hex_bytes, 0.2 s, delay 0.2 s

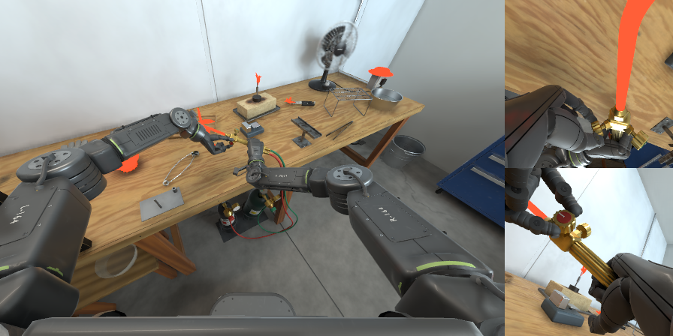R -16 486 566, -20 52 83, 11 -83 55, 0, tips -8 21 100, 16 27 61, 8 28 52, -8 27 53, -16 25 52. L -87 431 506, 96 16 24, 13 -98 14, 7, tips 13 -25 106, 18 -53 106, 6 -38 53, -9 -36 47, -18 -35 43. Base. Head 0 49. Camera 1356, 0 75 66, 100 0 0

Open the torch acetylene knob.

800800800800800800FFF800800800800800800800800800800800800800800800800800800800800800FFF8027E97E1800800800800800800800800800800800800800800800800800
